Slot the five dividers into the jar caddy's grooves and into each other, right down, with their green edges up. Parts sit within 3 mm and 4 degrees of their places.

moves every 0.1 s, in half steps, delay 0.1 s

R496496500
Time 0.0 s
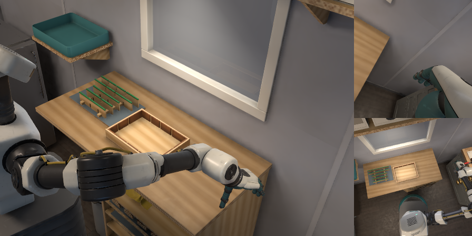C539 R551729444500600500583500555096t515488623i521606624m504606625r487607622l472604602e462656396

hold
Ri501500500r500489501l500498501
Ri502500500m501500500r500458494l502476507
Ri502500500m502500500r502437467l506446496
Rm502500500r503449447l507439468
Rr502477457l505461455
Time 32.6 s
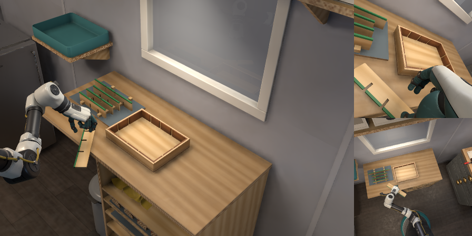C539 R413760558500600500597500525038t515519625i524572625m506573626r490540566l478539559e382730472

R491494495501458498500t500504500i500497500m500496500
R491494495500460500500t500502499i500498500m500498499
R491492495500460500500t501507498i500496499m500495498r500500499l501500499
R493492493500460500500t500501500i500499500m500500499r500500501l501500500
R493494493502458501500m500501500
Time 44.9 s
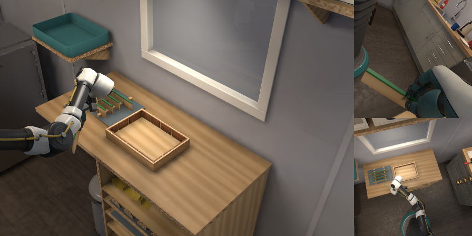C539 R409753550496600500400496500001t515539625i523555625m506555625r490542556l478542551e408706479

B499488505
B499481508
B499475511
B499470513
B499465515
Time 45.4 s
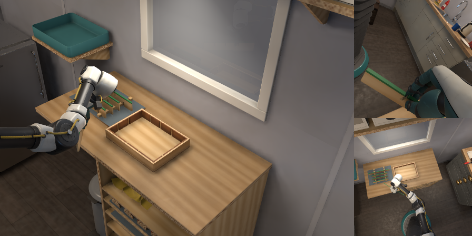C539 R414753553496600500400496497001t515539625i523555625m506555625r490542556l478542551e415706483

B499461517
B499459518
B499457519
B499454520
B499454520
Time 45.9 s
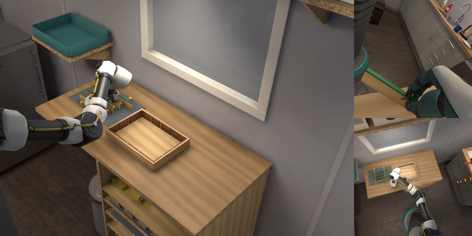C539 R426753564496600500401496491001t515539625i523555625m506555625r490542556l478542551e432706493

B499454520
B499456520
B499458518
Rt503515495 B498461517
B498464516
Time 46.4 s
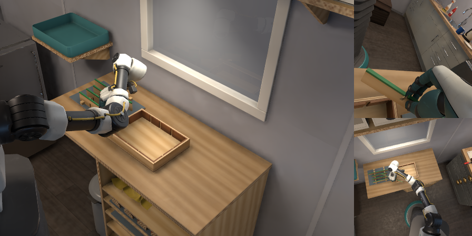C539 R440753577495600499402495483001t515539625i523555625m506555625r490542556l478542551e450706507

B499470513
B500474511
B500481509
B499486506
B499492503
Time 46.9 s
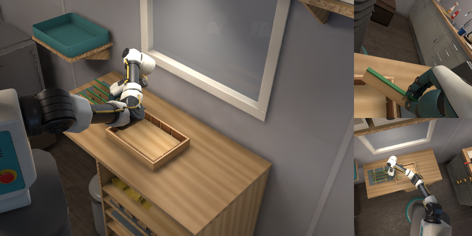C539 R448753585495600499402495478001t515539625i523555625m506555625r490542556l478542551e462707516

hold
hold
hold
hold
hold
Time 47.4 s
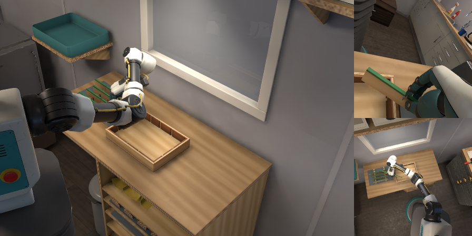C539 R448753586496600499403496478001t515539625i523555625m506555625r490542556l478542551e463706517

R516498477500490500500
R531496453501480498500
R547496435503472499500
R554496423503468499500
R557496418500464500500
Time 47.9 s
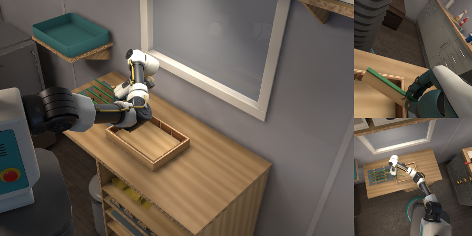C539 R454753579496600500406496467001t515539625i523555625m506555625r490542556l478542551e470706512

R557496418500464500500
R558496420500464500500
R558498420500464500500
R551502428500466500500
R545508438500472500500
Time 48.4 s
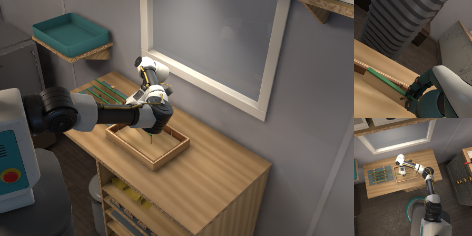C539 R469754559497600500421497439001t515539625i523555625m506555625r490542556l478542551e488695499

R528520458499482502500
R515526476499490502500
R503520490
hold
hold
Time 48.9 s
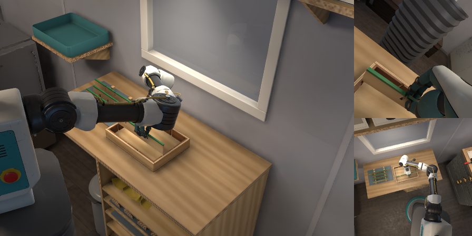C539 R476759550496600499431497428001t515539625i523555625m506555625r490542556l478542551e493689495

hold
hold
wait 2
R497496501
hold
hold
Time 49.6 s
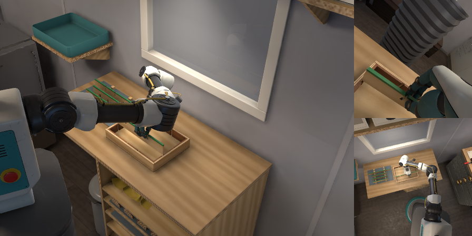C539 R476759550496600499431496428001t515539625i523555625m506555625r490542556l478542551e492690495

hold
R497500498501500498500
R495504497502500497500
R496510495
R498510496
R497508498
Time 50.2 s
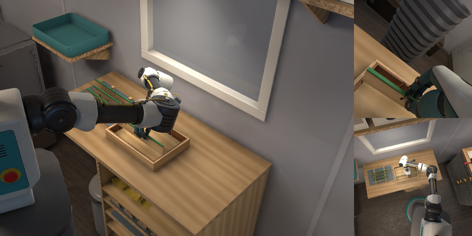C539 R476761550498600500431498428001t515539625i523555625m506555625r490542556l478542551e492691495

R498500499t501515495
R498496499
hold
hold
R498504499
R498512499
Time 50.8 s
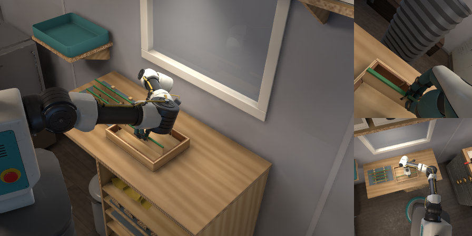C539 R476762550498600500431498428001t515539625i523555625m506555625r490542556l478542551e492693495

R497520498
R498522499500500500500
R498522499
R497520498
R498516496
